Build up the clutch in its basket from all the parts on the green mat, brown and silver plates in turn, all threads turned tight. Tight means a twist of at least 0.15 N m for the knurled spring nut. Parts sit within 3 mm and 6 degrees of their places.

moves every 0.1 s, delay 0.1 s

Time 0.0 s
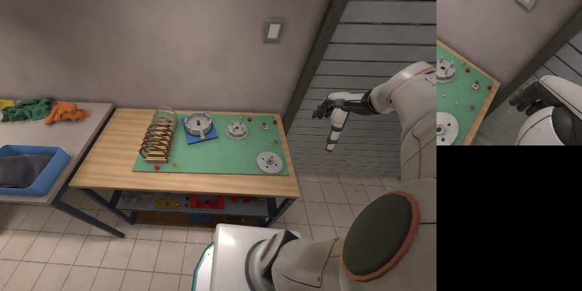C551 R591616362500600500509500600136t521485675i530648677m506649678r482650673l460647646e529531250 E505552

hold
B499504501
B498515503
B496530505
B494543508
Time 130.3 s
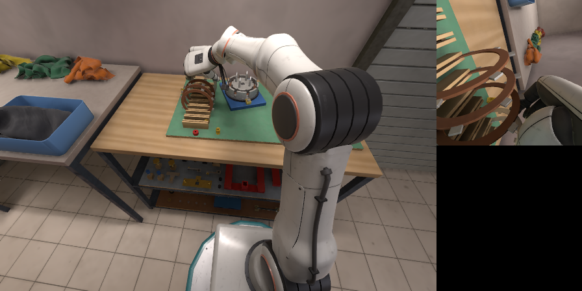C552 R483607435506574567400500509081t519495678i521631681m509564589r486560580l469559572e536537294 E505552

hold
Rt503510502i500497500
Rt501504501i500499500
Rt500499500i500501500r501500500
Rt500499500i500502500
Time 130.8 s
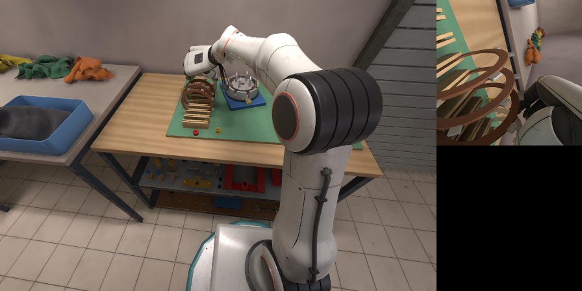C552 R483607435506574567400500509082t519495678i521631681m509564589r485561579l469559572e536537294 E505552

Rt500499500i500503499
Rt500499500i500503500
Ri500504499
Rt500499499i500503499m500500501r499499501l500500501
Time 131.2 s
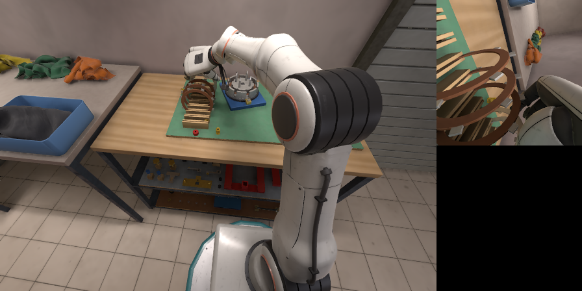C552 R483608435506575566400500509086t518492677i521636680m509564589r486561579l469559572e536537294 E505552

R501498499t501498500i501504499m500499502r499499502l500499502
Ri501506499m500499502
Ri500508498r500500501
Rt501498500i500507498m500499504r500499503l501500502
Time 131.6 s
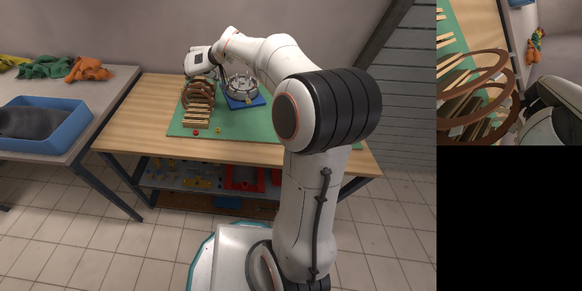C552 R483608435506575566400500509088t519491677i522636680m509564591r486560581l468558574e536537294 E505552

Rt501496499i499506498m500499508r501496505l502498504
Rt502496499i500505498m500499510r501496505l502497505
Rt501496499i500504499m500500508r500497505l500499503
Ri500503499m500500505r500500503l500500502
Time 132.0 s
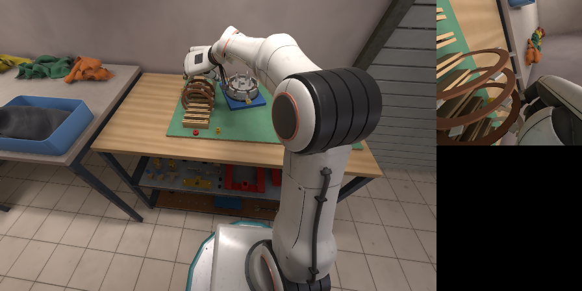C552 R483608435506575566400500509096t521487676i521645677m509562601r487556587l470555579e536537294 E505552

Rm500500503r500500503l500500502
Ri500501500r500500503l501500502
Rt501500500m500500501l501500502
Rm500500501r499501502l500500503
